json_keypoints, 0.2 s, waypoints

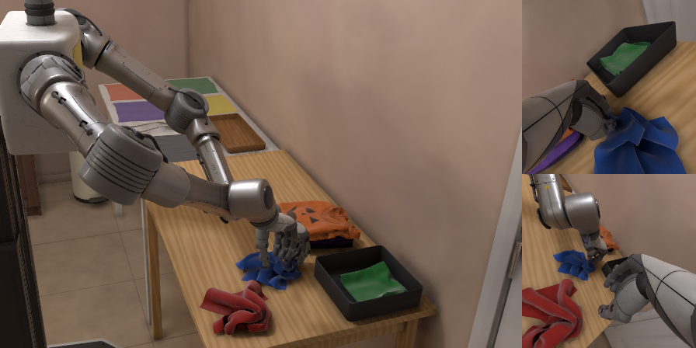R 532 -365 963, 0 0 -100, 77 64 0, 35, tips 14 25 134, 25 76 135, 7 77 135, -11 77 131. L 645 -176 804, 1 0 -100, -100 7 -1, 0, tips 18 -47 132, 24 -60 134, 6 -61 135, -12 -58 131. Base. Camera 203 -1481 1747, 23 87 -44, 97 -24 4
{"right": {"points": [531.7, -364.7, 1082.6, 510.9, -382.2, 962.5, 553.1, -346.8, 962.7], "thumb": [14.4, 25.2, 134.4], "index": [24.7, 76.2, 135.0], "middle": [6.7, 76.7, 135.3], "ring": [-11.3, 77.3, 131.2]}, "left": {"points": [644.6, -176.3, 923.7, 635.4, -175.5, 803.6, 655.3, -176.9, 803.7], "thumb": [18.2, -47.0, 131.7], "index": [24.0, -60.1, 134.4], "middle": [6.4, -61.3, 134.8], "ring": [-11.5, -58.2, 131.2]}, "base": [0.0, 0.0, 0.000]}

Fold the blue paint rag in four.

{"right": {"points": [531.7, -364.7, 1082.4, 510.9, -382.3, 962.3, 553.2, -346.8, 962.5], "thumb": [14.2, 25.3, 134.3]}, "left": {"points": [644.6, -176.2, 924.9, 635.4, -175.4, 804.9, 655.3, -176.8, 805.0], "thumb": [19.2, -59.0, 126.7], "index": [23.0, -52.1, 131.6], "middle": [6.3, -56.7, 132.6], "ring": [-11.5, -57.5, 131.2]}, "base": [0.1, 0.0, 0.000]}
